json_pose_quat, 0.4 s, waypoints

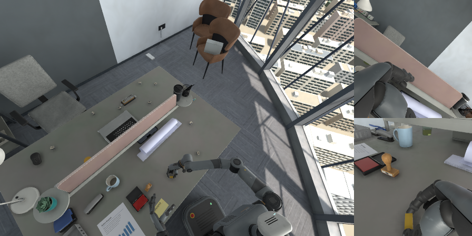R 530 214 30, -50 31 -81, 68 72 -14, 11, tips 16 27 123, 25 65 125, 6 44 69, -13 40 61. L 388 360 389, 61 -76 -24, -78 -63 3, 96, tips 17 13 122, 29 -106 123, 6 -107 125, -18 -107 121. Base. Camera 376 390 1358, 41 -30 -86, -45 -89 10
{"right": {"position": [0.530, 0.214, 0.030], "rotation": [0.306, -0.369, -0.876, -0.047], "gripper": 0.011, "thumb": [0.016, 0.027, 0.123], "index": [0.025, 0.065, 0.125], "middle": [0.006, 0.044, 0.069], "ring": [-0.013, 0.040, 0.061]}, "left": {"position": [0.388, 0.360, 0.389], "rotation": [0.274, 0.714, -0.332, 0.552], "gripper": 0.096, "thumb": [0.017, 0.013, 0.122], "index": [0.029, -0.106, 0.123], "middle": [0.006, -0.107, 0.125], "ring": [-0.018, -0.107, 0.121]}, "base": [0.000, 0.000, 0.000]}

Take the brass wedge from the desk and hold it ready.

{"right": {"position": [0.530, 0.213, 0.096], "gripper": 0.000, "thumb": [0.019, 0.043, 0.119], "index": [0.024, 0.050, 0.120], "middle": [0.006, 0.044, 0.065], "ring": [-0.013, 0.041, 0.057]}, "left": {"position": [0.387, 0.360, 0.389]}}
